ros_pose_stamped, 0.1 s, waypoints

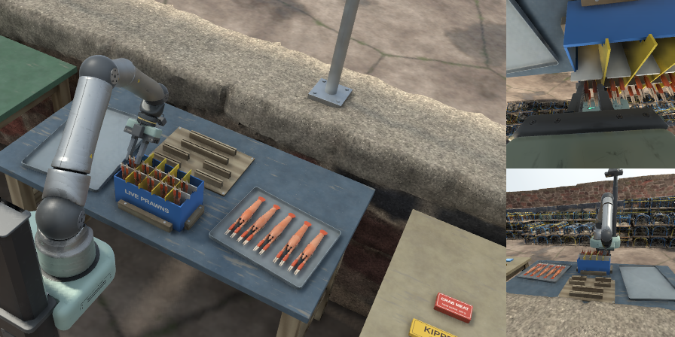R 471 102 156, -63 -2 -78, 1 -100 1, 25. Base. Camera -639 -761 1401, 69 27 -67, 45 -88 11
pose: {position: {x: 0.4710, y: 0.1018, z: 0.1565}, orientation: {x: 0.943, y: 0.000, z: -0.334, w: 0.008}}
gripper: {position: 0.0246}
base: {forward: 0.0000, left: 0.0000, turn_left: 0.000}

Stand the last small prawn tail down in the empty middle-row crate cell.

pose: {position: {x: 0.4708, y: 0.1015, z: 0.1559}, orientation: {x: 0.943, y: 0.000, z: -0.334, w: 0.008}}
gripper: {position: 0.0356}
base: {forward: 0.0000, left: 0.0001, turn_left: 0.000}
